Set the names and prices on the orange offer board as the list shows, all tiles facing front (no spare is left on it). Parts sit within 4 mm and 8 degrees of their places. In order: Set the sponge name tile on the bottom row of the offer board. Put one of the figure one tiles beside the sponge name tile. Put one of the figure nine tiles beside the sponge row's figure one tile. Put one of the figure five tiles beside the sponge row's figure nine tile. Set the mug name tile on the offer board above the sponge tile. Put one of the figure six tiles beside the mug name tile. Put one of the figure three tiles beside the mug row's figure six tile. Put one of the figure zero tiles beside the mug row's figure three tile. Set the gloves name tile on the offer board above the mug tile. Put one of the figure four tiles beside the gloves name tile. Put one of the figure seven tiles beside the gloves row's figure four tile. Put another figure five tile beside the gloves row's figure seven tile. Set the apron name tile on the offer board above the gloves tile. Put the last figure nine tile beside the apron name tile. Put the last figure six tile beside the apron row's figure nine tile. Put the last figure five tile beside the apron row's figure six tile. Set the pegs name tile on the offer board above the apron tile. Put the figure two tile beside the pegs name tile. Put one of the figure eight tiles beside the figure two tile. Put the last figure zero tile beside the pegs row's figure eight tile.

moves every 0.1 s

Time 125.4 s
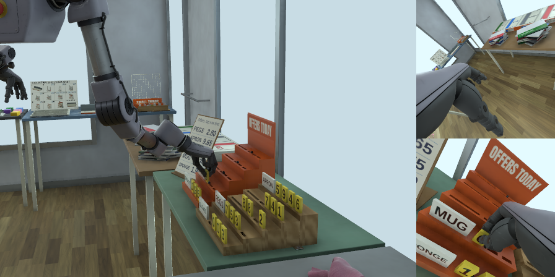C511 R497612668519598510594479525000t515539624i521554626m505554625r488542556l472539551e431541588 L290549755500600500476500403096t515512623i526395624m505394625r484394622l460398603e282525654

hold
Rt507532484i498480491m500486492r500501499
R500499500t502512496i499493497m500495497r500501500
Rt500499500i500501500m500501500r500499500
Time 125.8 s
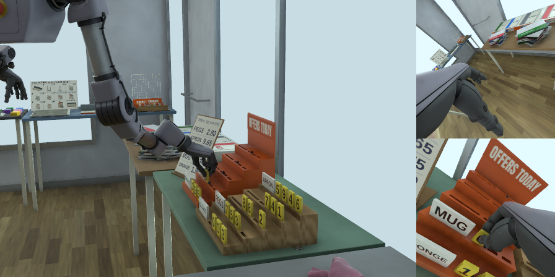C511 R497612668520598510594479525002t515538624i521554626m505555625r488543556l472539551e431541588 L290549755500600500476500403096t515512623i526395624m505394625r484394622l460398603e282525654

Rr500499501
Ri500501500
R500499500t500500499m500501500
Rt500498500i500503500m500503500
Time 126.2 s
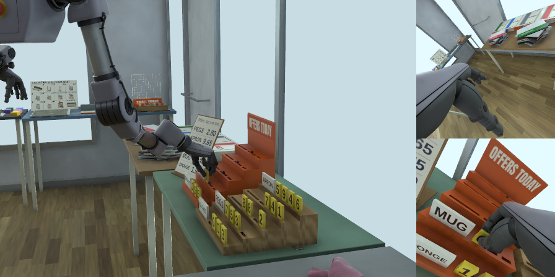C511 R497611668520598510594478525005t515536624i521556626m505556625r488542557l472539551e431541588 L290549755500600500476500403096t515512623i526395624m505394625r484394622l460398603e282525655

R500498499t500494499i501509499m500507499r500499502l500499502
R500493500t500492500i501510499m500509500r500499505l500499504
R500487500t500495500i501507499m500506500r500499505l500499505
R501482497i500502500r500499506l500499505
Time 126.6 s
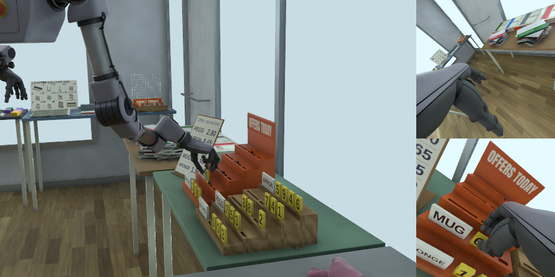C511 R497608668520598510594478525021t515529624i522565625m505564625r489541561l473538555e431541586 L290549755500600500476500403096t515512623i526395624m505394625r484394622l460398603e282525654

R502480492r500499505l500499504
R504485483
R506494473499500500500r500500502l500500502
R508500462498500500500
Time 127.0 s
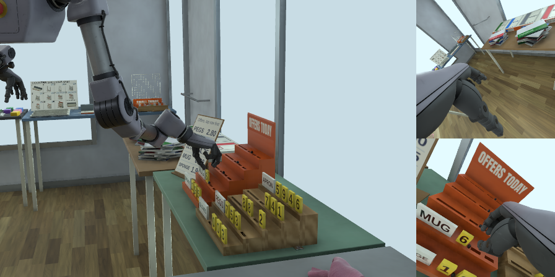C511 R499602658520598509594479525021t515529624i522565625m505565625r489540566l473538559e433541577 L290549755500600500476500403096t515512623i526395624m505394625r484394622l460398603e282525655

R509502455498500499500
R510502452497500499500
R511503450496500500500
R512503450496501499500
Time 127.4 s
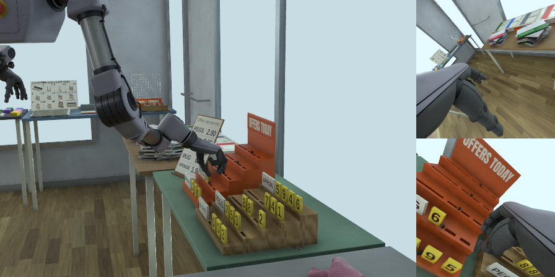C511 R503603640520598505594479526021t515529624i522565625m505565625r489540566l473538560e438536559 L290549755500600500476500403096t515512623i526395624m505394625r484394622l460398603e282525655

R511503449495501499500
R511503450494500499500
R511503451494500499500
R511503451495501499500
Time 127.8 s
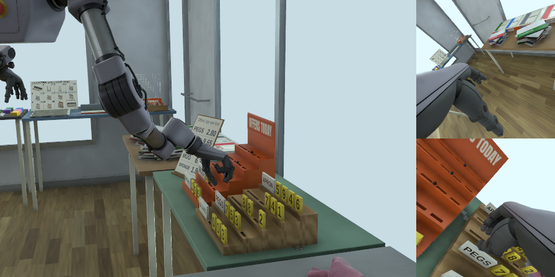C511 R509604614522597496594480527021t515529624i522565625m505565625r489540566l473538560e445527544 L290549755500600500476500403096t515512623i526395624m505394625r484394622l460398603e282525655

R511503449495501499500
R511503450495500499500
R511503450495500499500
R511503450495500500500
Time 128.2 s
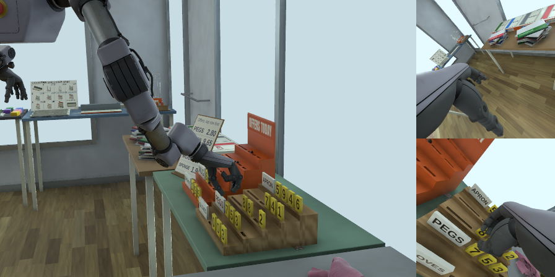C511 R514606592523597489594480529021t515529624i522565625m505565625r489540566l473538560e451516532 L290549755500600500476500403096t515512623i526395624m505394625r484394622l460398603e282525655

R510503451496500500500
R510503453
R509503459499501500500
R507504467499501500500
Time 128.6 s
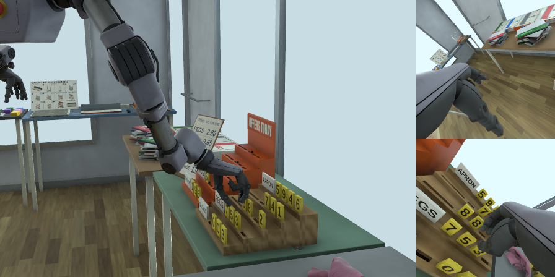C511 R518607572523596486594481529021t515529624i522565625m505565625r489540566l473538560e456506525 L290549755500600500476500403096t515512623i526395624m505394625r484394622l460398603e282525654

R505508474
R503515485
R502520495
R500518499
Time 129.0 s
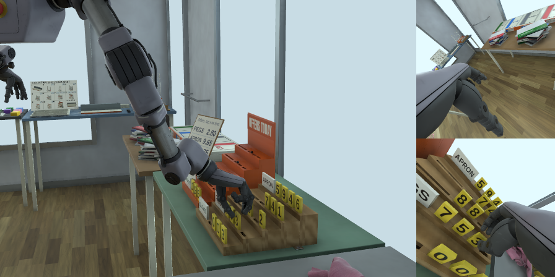C511 R519614566523596485594481528021t515529624i522565625m505565625r489540566l473538560e454508525 L290549755500600500476500403096t515512623i526395624m505394625r484394622l460398603e282525654

R499512500
R500506500
hold
R500500500
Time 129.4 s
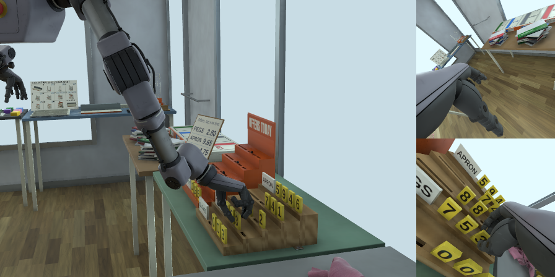C511 R519616566523596485594481528021t515529624i522565625m505565625r489540566l473538560e452511527 L290549755500600500476500403096t515512623i526395624m505394625r484394622l460398603e282525654

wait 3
Rt500501500i500498500m500499500
R499501500t500504500i500495500m500495500
hold
Rt500504500i499495500m500495500
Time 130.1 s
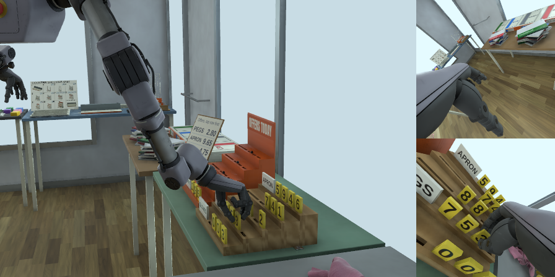C511 R519616566523596485594481529013t515532624i522560625m505560625r489540566l473538560e452512527 L290549755500600500476500403096t515512623i526395624m505394625r484394622l460398603e282525654

Rt500503500i499495500m500495500
Rt500503500i499495500m500495500
Rt500503500i499494500m500495500
R500499500t500504500i499494500m500495500
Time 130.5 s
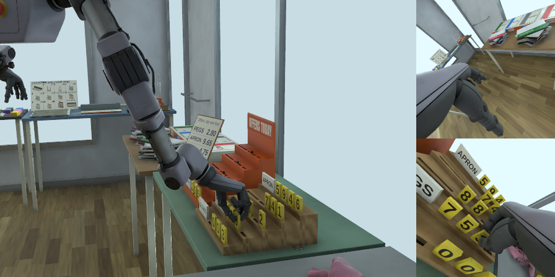C511 R519616566523596485594481528005t515535624i521555626m505555625r489540566l473538560e452512527 L290549755500600500476500403096t515512623i526395624m505394625r484394622l460398603e282525654

R500494500t500499500m500495500
R501487500t502515494i499492496m500493496r500500499l500500499
R501478500t504532485i499485492m500487492r500500497l500500497
R500472500t507543475i498480489m500483488
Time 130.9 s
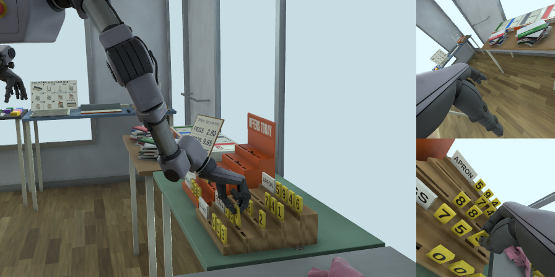C511 R519609566523596485594481528001t515536623i521553625m505552625r489540564l473538558e455506524 L290549755500600500476500403096t515512623i526395624m505394625r484394622l460398603e282525654

R499468504500500499500t506540477r500500497
R498468509501500498500t506540478i498478489m500482489r500500497l500500498
R495477519502500497500m500482488l500500498
R493485530502500496500r500500497l500500498
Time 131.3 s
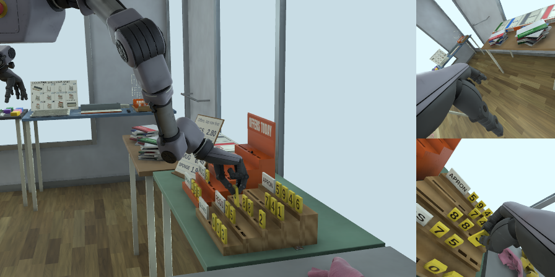C511 R517597572527596487593478528000t514538623i521554625m505553625r489540561l473538555e462496521 L291549755500600500476500403096t515512623i526395624m505394625r484394622l460398603e282525654

R490495540503500495500i498477488m500481488r500501497l500500498
R488501546504501494500
R487504549505501493500t507538478r500501497l500501498
R487505550506501492500
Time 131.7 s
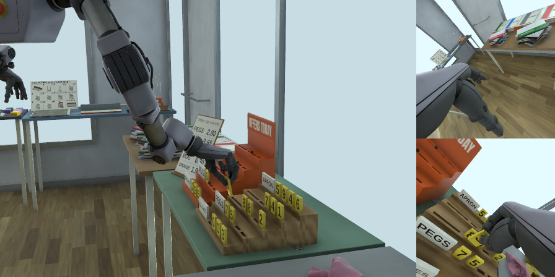C511 R513597593536593493591467525000t514538623i521554625m505553625r488541557l473538553e452510526 L290549755500600500476500403096t515512623i526395624m505394625r484394622l460398603e282525654

R487506549507500491500
R487506549507500490500r500501499l500501498
R487506548506501491500
R487506550506501491500
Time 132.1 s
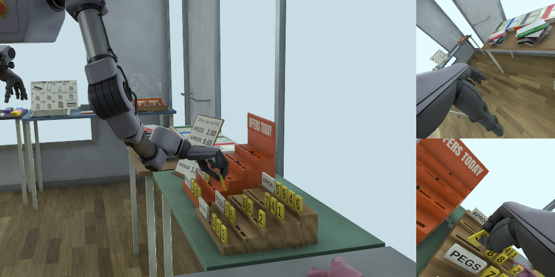C511 R507600615549587501585452520000t515538623i521554625m505553625r488542556l472539551e439528541 L290549755500600500476500403096t515512623i526395624m505394625r484394622l460398603e282525654

R488505549506501492500
R488505547506500493500
R488505548505500493500
R488506548504500495500
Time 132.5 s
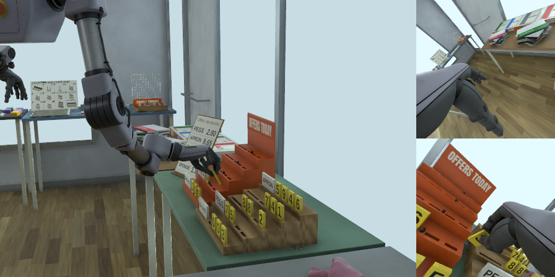C511 R503602634558582506580442516000t515538623i521554625m505553625r488542556l472539551e431538560 L290549755500600500476500403096t515512623i526395624m505394625r484394622l460398603e282525654

R489505545503500497500
R491505540502500498500
R493506531501500499500
R495508523
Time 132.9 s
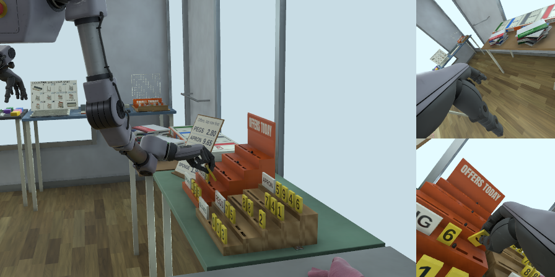C511 R498604653561579509578439514000t515538623i521554625m505553625r488542556l472539551e427542577 L290549755500600500476500403096t515512623i526395624m505394625r484394622l460398603e282525654

R497509512
R499509505
R500506501
hold
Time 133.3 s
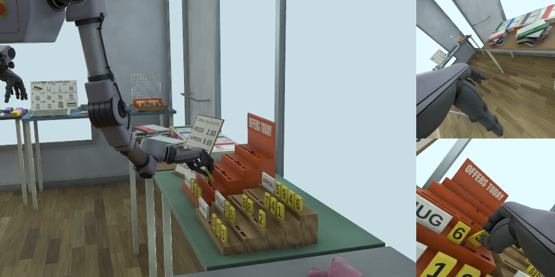C511 R498608655561579509578439514000t515538623i521554625m505553625r488542556l472539551e427542583 L291549755500600500476500403096t515512623i526395624m505394625r484394622l460398603e282525654

hold
hold
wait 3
R497502498500498500500
R494504496500496500500
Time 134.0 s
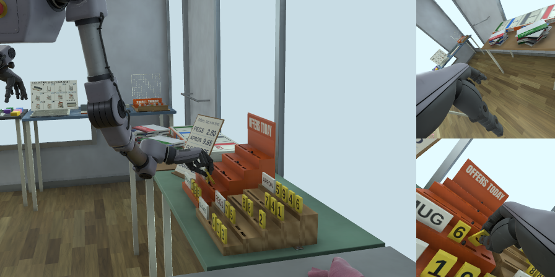C511 R497608655560579510578439515000t515538623i521554625m505553625r488542556l472539551e427542582 L291549755500600500476500403096t515512623i526395624m505394625r484394622l460398603e282525654

R493505495
R495504497499499500500
R498503498498499504500
R502501497498498508500
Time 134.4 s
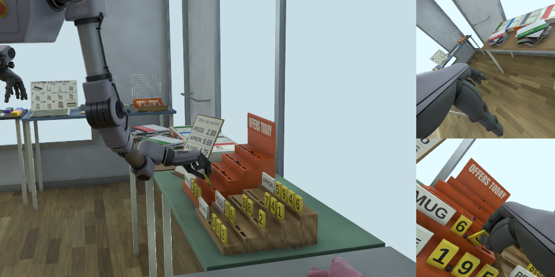C511 R495610653557582510580442518000t515538623i521554625m505553625r488542556l472539551e426542580 L290549755500600500476500403096t515512623i526395624m505394625r484394622l460398603e282525654

R506499499496498512500
R508499502493498515500
R508501505489498515500
R508503507487498514500
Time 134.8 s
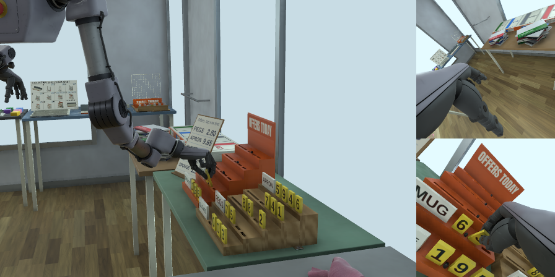C511 R498610655538593501589463527000t515538623i521554625m505553625r488542556l472539551e429541578 L290549755500600500476500403096t515512623i526395624m505394625r484394622l460398603e282525654

R508505508486499514500
R507507507487499513500
R504505504492499508500
R502501501497500503500
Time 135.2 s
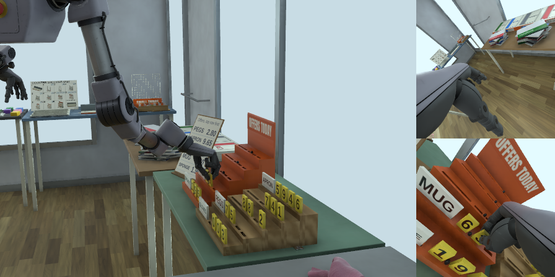C511 R500612657524596487593481532000t515538623i521554625m505553625r488542556l472539551e432541586 L291549755500600500476500403096t515512623i526395624m505394625r484394622l460398603e282525654

hold
hold
Rt505530486i498481491m500485491r500501500l500501500
Rt501511497i499494498m500495498
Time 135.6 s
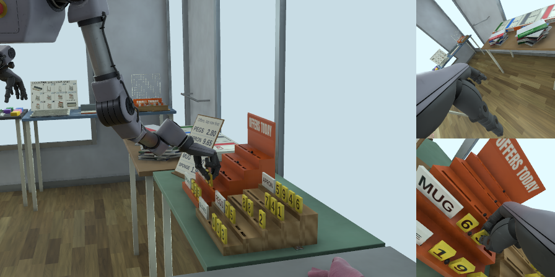C511 R500612656523596487593482532001t515538623i521554625m505553625r488543556l472540551e432541586 L290549755500600500476500403096t515512623i526395624m505394625r484394622l460398603e282525654

R500499500t500499500i500501500m500501500r500499500l500499500
Rr500499500l500499500
Rt500500499
Rt500500499i500501499m500501499
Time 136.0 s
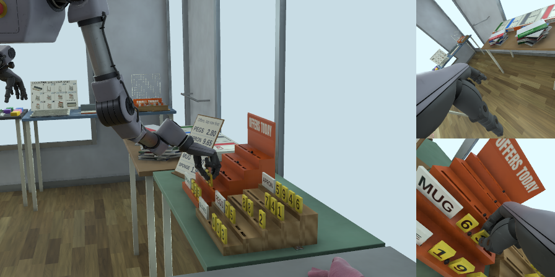C511 R500612656523596487593482532005t515535624i521555626m505555625r488542556l472539551e432541586 L290549755500600500476500403096t515512623i526395624m505394625r484394622l460398603e282525654

R500499500t500498500i500503500m500503500
R500497500t500494500i501509500m500508500r500499503l500499502
R500492500t500492501i501509500m500509500r500499505l500499504
R500487500t500495501r500498506l500499505
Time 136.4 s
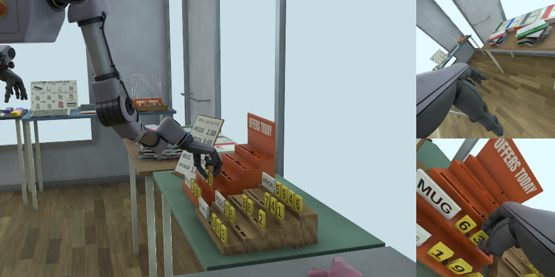C511 R500610656523596487593482532016t515530624i522562625m505561625r488541559l473538553e432541585 L290549755500600500476500403096t515512623i526395624m505394625r484394622l460398603e282525654

R500482497t500499501i500502500r500499506l500499505
R500480493r500500505l500500505
R501487482l500500503
R502496472r500500502l500500502
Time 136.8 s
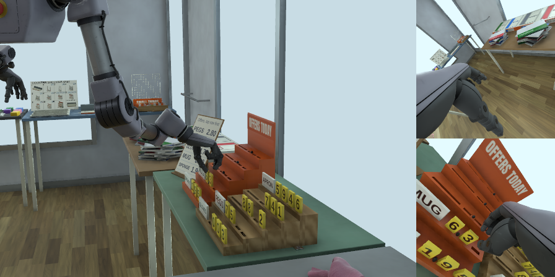C511 R500603651523596487593482532020t515529625i522564625m505565625r489540565l473538559e433541578 L290549755500600500476500403096t515512623i526395624m505394625r484394622l460398603e282525654

R503502460
R503504454
R503505449500501499500
R503505447
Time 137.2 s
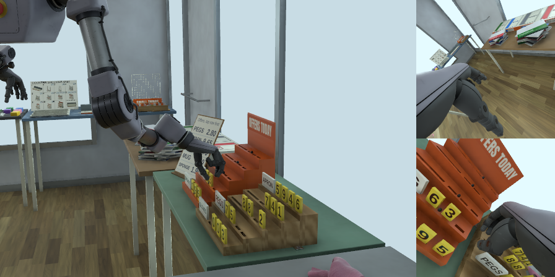C511 R501604630524596487593481532020t515529625i522564625m505565625r489540566l473538559e436537560 L290549755500600500476500403096t515512623i526395624m505394625r484394622l460398603e282525655

R503506447499501500500
R504506447
R503505448500501500500
R503505448
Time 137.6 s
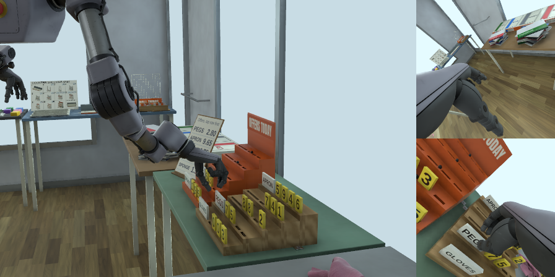C511 R503607607524596486593481531020t515529625i522564625m505565625r489540566l473538559e440528541 L290549755500600500476500403096t515512623i526395624m505394625r484394622l460398603e282525655

R503505448500501500500
R503505447499501500500
R503506449
R503506450500501500500
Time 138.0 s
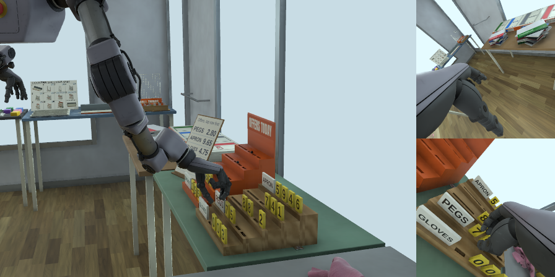C511 R504609584524596485594481530020t515529625i522564625m505565625r489540566l473538559e444516527 L290549755500600500476500403096t515512623i526395624m505394625r484394622l460398603e282525655

R503505451
R503504456
R502506463
R502509472
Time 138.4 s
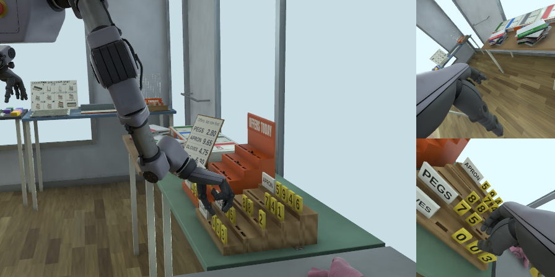C511 R505612566524596485594481529020t515529625i522564625m505565625r489540566l473538559e446508520 L291549755500600500476500403096t515512623i526395624m505394625r484394622l460398603e282525655

R501515485
R501520493
R500518499
R499513500
